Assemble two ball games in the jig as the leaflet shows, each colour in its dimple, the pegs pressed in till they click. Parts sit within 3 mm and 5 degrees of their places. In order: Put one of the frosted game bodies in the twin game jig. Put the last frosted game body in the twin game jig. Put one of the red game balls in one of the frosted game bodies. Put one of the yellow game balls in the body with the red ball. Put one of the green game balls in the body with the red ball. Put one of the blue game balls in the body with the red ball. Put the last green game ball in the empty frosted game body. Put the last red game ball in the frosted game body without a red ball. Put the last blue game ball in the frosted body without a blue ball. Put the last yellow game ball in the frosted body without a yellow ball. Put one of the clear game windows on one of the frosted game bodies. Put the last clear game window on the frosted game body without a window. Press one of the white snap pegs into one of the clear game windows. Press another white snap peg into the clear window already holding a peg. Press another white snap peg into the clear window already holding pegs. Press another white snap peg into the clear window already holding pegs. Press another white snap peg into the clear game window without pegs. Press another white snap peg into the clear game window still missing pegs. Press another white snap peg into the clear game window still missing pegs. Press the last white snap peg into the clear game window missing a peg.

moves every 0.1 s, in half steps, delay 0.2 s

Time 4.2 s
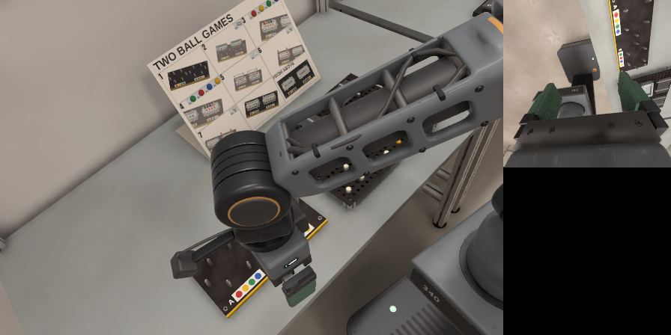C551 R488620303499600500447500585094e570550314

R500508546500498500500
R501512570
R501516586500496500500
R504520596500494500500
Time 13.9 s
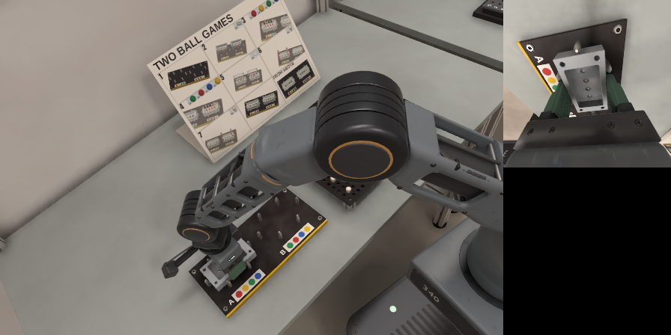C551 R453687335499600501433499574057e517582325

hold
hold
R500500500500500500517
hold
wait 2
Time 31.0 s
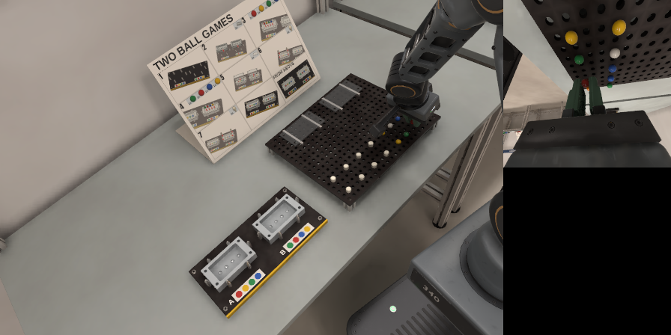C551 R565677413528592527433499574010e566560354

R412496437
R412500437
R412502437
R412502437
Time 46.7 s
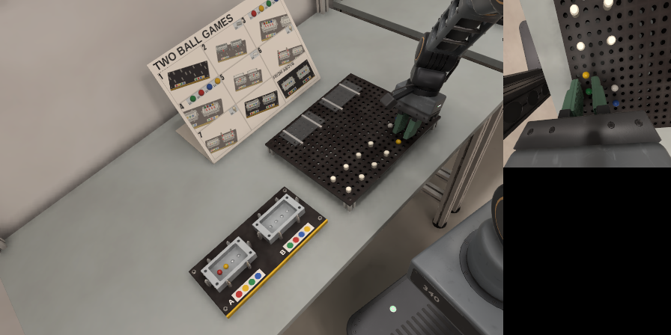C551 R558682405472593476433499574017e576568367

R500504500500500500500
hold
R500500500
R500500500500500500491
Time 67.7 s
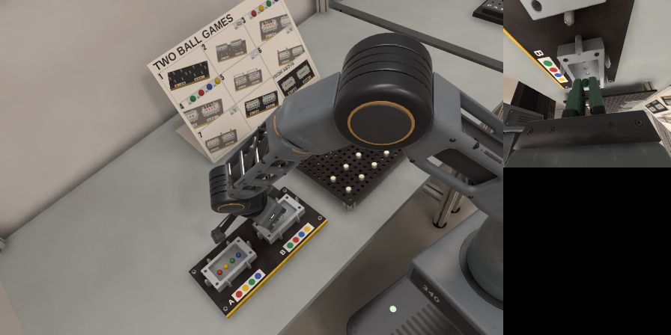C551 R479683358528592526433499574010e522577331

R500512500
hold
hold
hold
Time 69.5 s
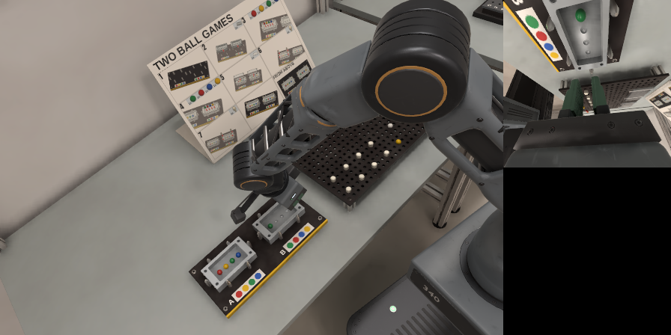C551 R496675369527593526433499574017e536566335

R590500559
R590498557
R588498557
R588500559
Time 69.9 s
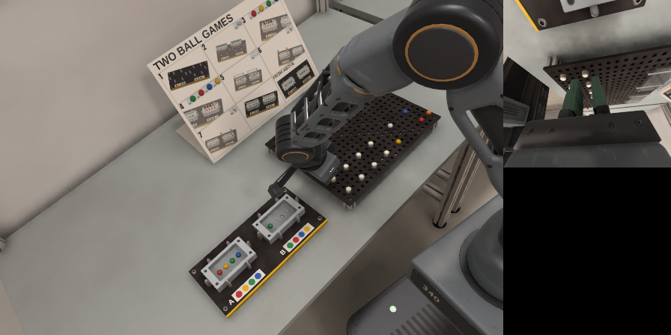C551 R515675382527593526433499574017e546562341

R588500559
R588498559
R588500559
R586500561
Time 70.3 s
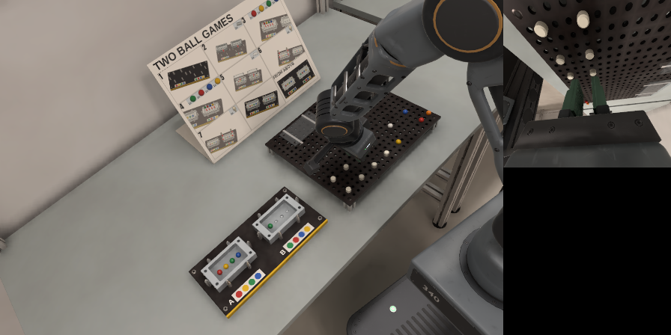C551 R534675394527593526433499574017e555560346

R588500561
R588500559
R588500559
R584502557
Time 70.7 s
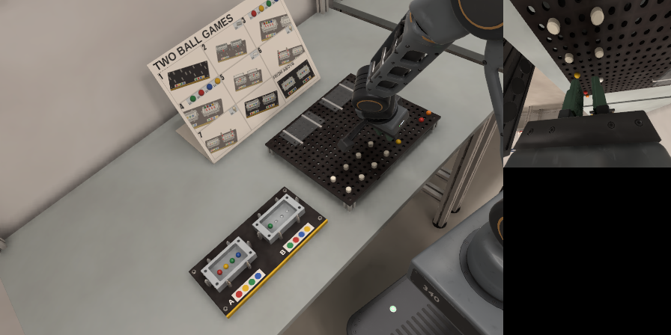C551 R554675407528593526433499574017e563560352

R578504555
R558514540
R535520525
R514514511
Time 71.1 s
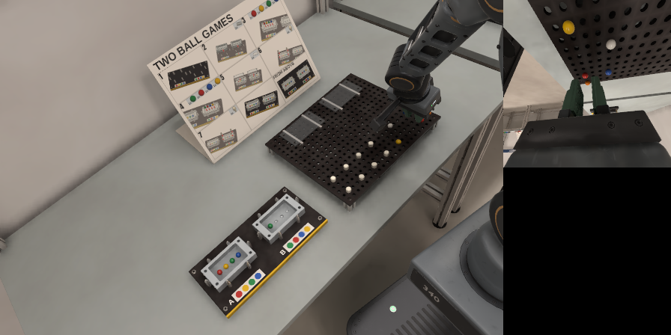C551 R571676418528593526433499574017e570562358

R504504506
hold
hold
R498510500
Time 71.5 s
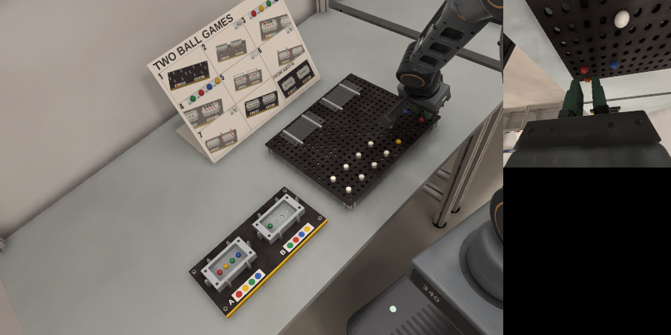C551 R574678420528592526433499574017e571563360

R498520500
R500524500
R500522500
R500512500
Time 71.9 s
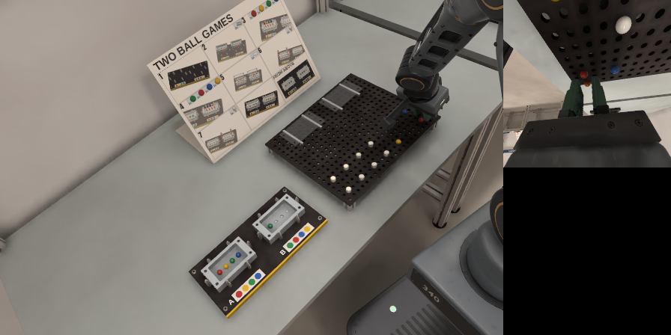C551 R574682420528592526433499574017e570565362

hold
R500500498
hold
R500500500500500500491
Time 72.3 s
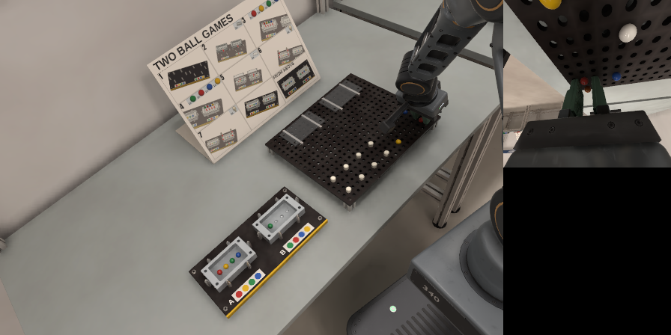C551 R574683420528592526433499574017e570566363

hold
hold
hold
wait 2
R498496500
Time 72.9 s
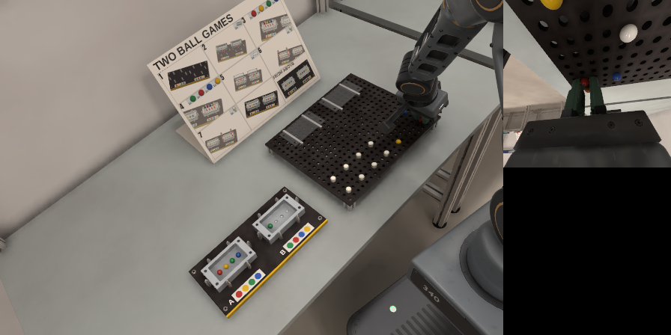C551 R574683420528592526433499574010e570566363

R496478496500500500497
R486460491
R459458473
R432468456
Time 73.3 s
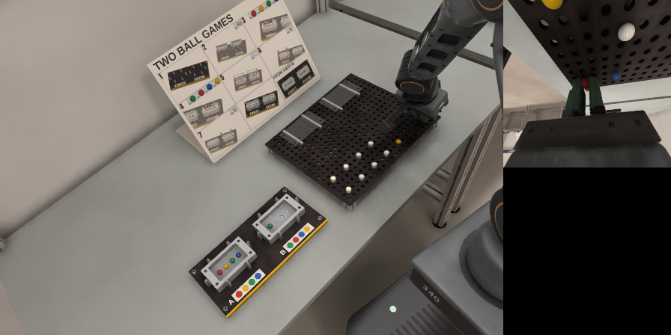C551 R573680420528592526433499574010e570563360

R418482447
R412494443
R410500441
R408500441
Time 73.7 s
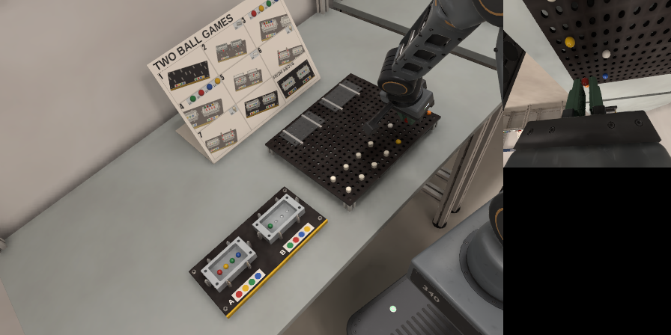C551 R559674410528592527433499574010e563560352

R410502439
R410502441
R410502441
R408500441
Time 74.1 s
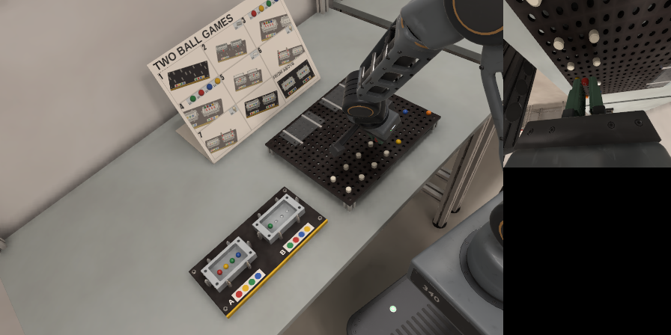C551 R539674398528592527433499574010e555560346

R408502441
R408502441
R408502441
R408502439
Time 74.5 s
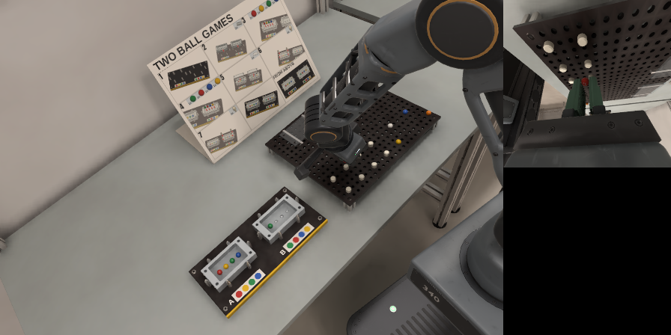C551 R519674385528592527433499574010e545562341

R408502439
R410502441
R410508443
R412518445
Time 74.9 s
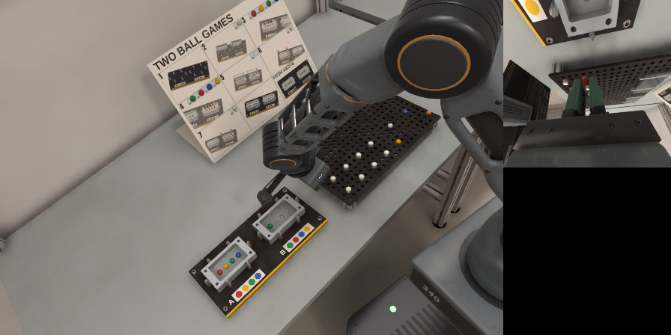C551 R500674372528592526433499574010e536566335

R432538456
R457554472
R480552487
R494540496
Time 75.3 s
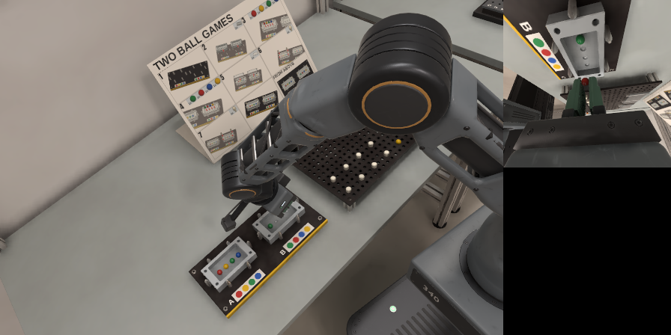C551 R484680362528592526433499575010e525575332

R500520500
R500506502
hold
hold
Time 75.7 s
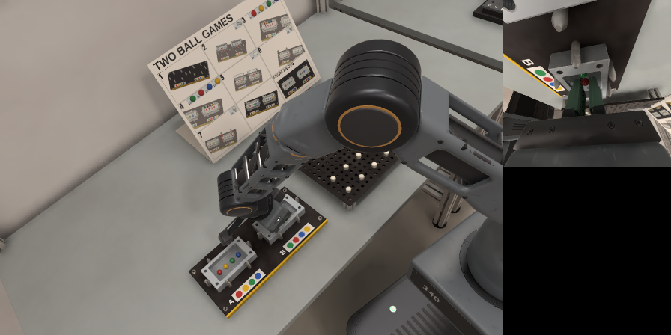C551 R482687361528593526433499575010e522578333

R500500500500500500507
hold
hold
hold
R500496500
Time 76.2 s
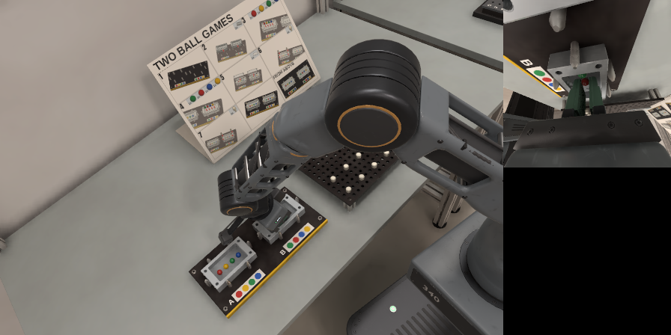C551 R482687361527593526433499575014e522578333

R500478500
R506458504
R529454523496500506500
R556464544490500510500
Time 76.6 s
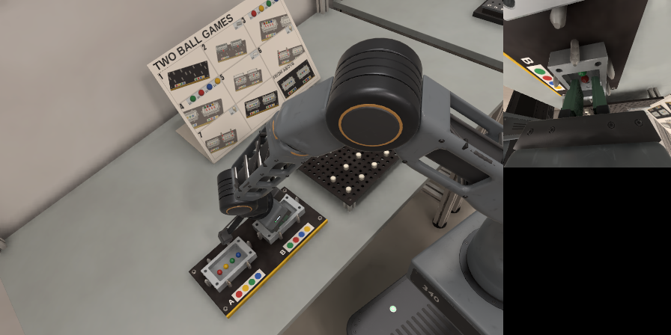C551 R482684361527593526433499574017e524575332

R572478559488500512500
R578490563487500515500
R580496563485500515500
R580496563485500517500
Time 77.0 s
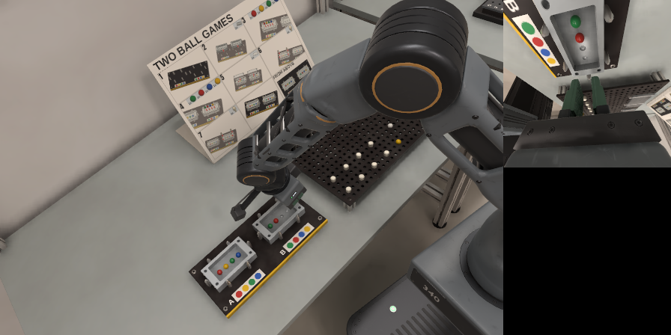C551 R494677371520596520433499574017e537566338

R580496565485500519500
R580496565483500519500
R580496563483500517500
R580496563483500517500
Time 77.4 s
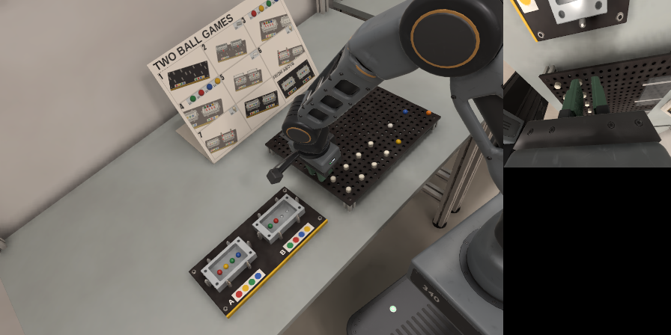C551 R512677384507599508433499575017e550562346

R580496563483500519500
R580496563483500519500
R578498565485500519500
R578498563485498517500
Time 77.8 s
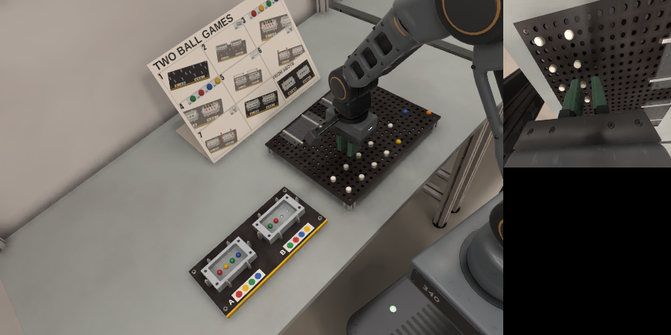C551 R529676398493600494434500575017e561562355

R580498563485498517500
R580498565487500515500
R578500563488500512500
R570506557490500510500
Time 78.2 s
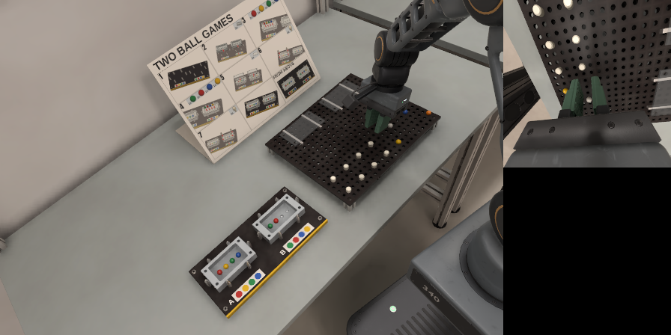C551 R547675412480596483433500575017e571567365

R552514542492500508500
R533520525496500504500
R514516509
R504506502500500500500
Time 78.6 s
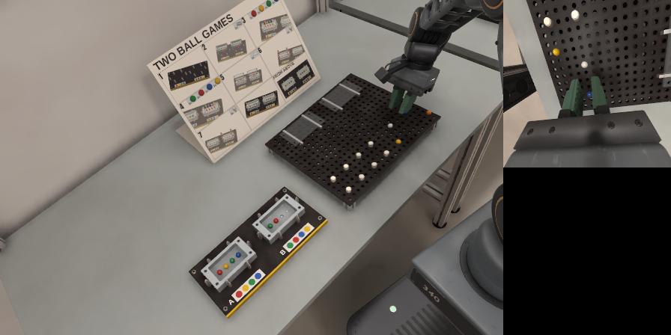C551 R560677423473593476433500575017e578574373

hold
hold
R500510500
R500518500
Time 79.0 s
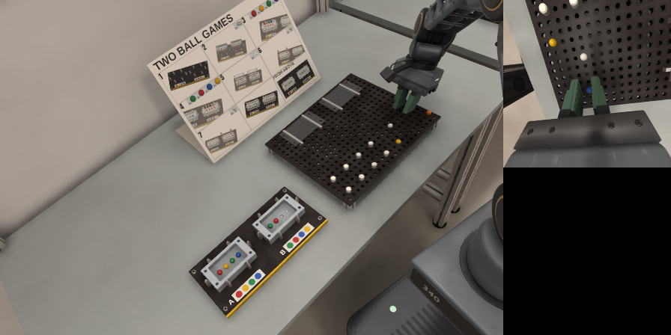C551 R561678423473593476433500575017e578575374

R500522502
R500522500
hold
R500504500
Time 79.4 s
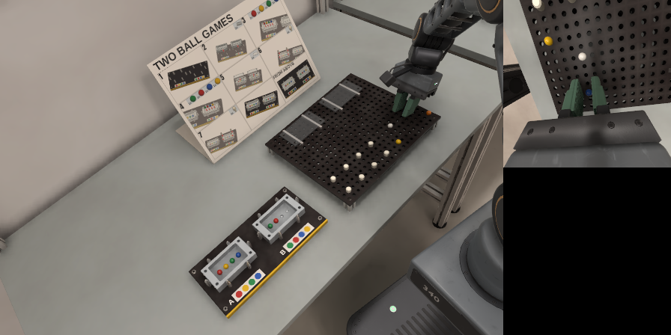C551 R561683424473593476433500575017e578577376

hold
hold
R500500500500500500491
hold
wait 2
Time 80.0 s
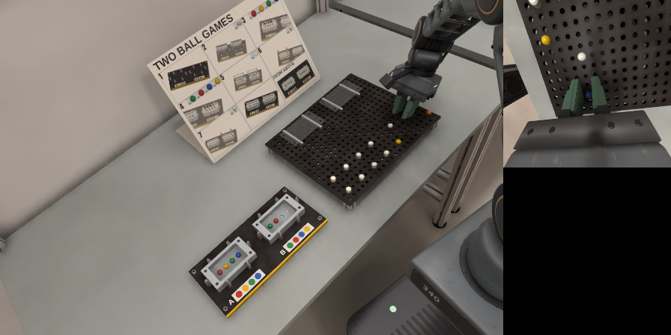C551 R561683424473593476433500575016e578577376

hold
hold
R498488498500500500497
R494468494
R477458483
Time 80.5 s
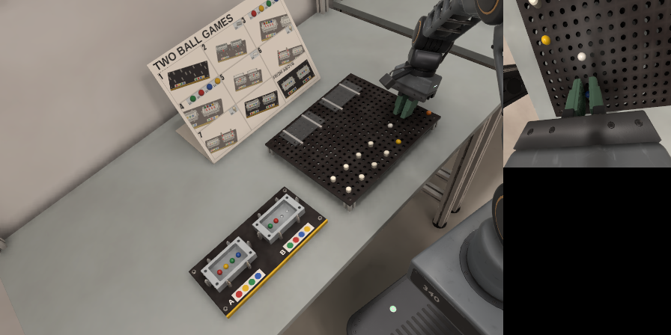C551 R561682424473593476433500575010e578577376

R453464462
R432476446
R422488439
R420496435
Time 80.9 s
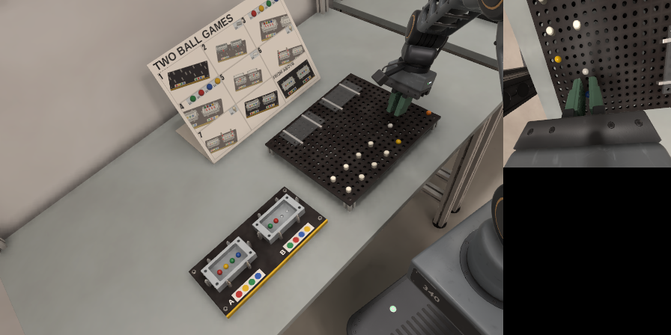C551 R552675416473593476433500575010e574570369

R420498435
R420498435
R420500435
R420500435
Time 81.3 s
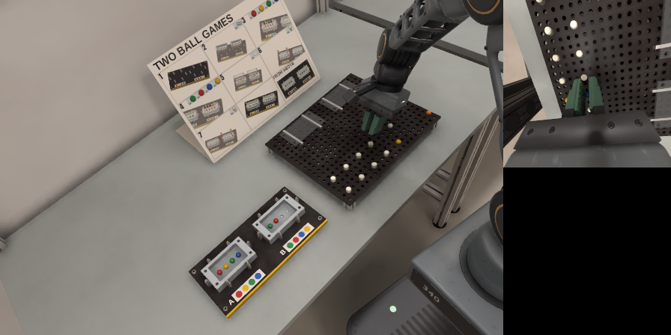C551 R535674402473593476433500575010e566565361

R420500435
R420500435
R420498437
R420498437
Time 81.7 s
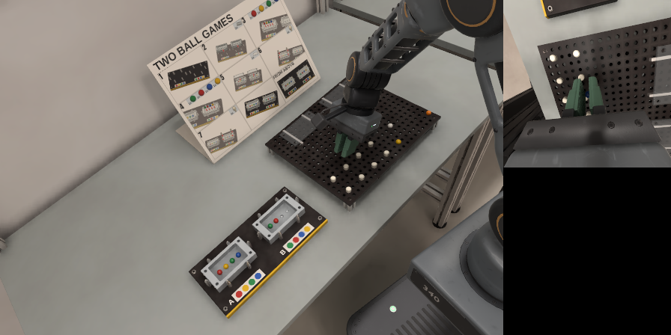C551 R517675388473593476433500575010e558563355

R418500435
R418500435
R418500437
R420504437
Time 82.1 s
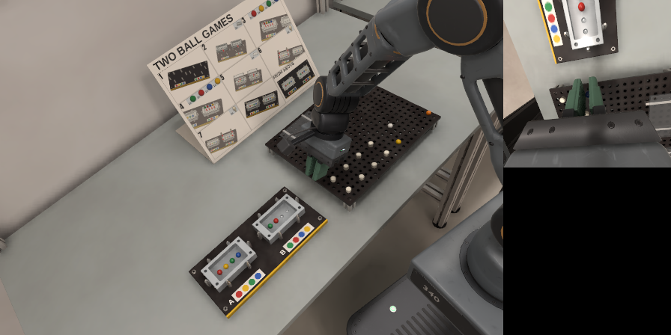C551 R500675374473593476433500574010e550563348

R420512437
R430526447
R453548464
R475554483
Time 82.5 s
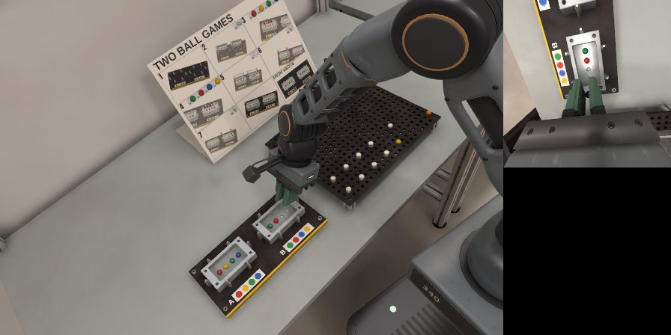C551 R483677361473593476433500574010e541566343

R492544494
R498526500
R500512500
hold
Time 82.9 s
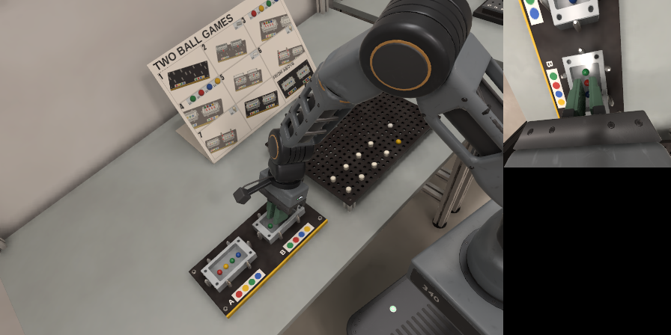C551 R480686359472593475433500574010e534571345

R500500500
hold
R500500500500500500507
R500500500
hold
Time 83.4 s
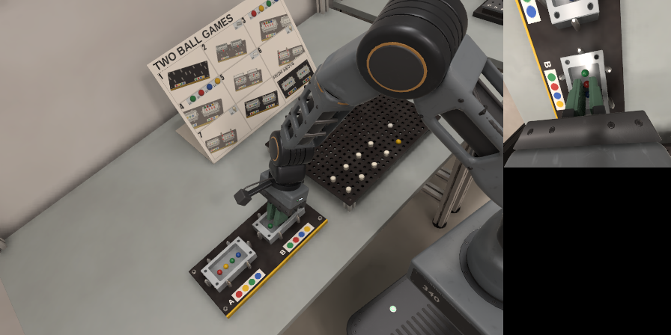C551 R480687359472593475433500575010e534571345

hold
hold
hold
R500486500
R500464500
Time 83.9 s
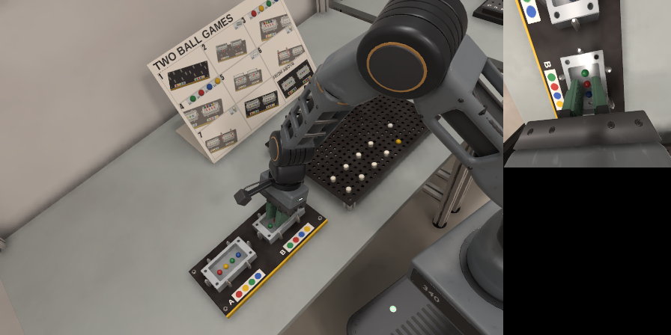C551 R480687359472593475433500575017e534571346

R516450509
R545448526
R572460541
R586478551
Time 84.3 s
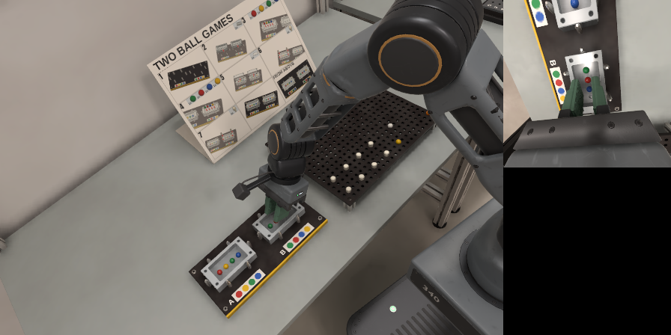C551 R482679360472593476433500575017e541566344

R592494555
R596500555
R596500555
R596500555
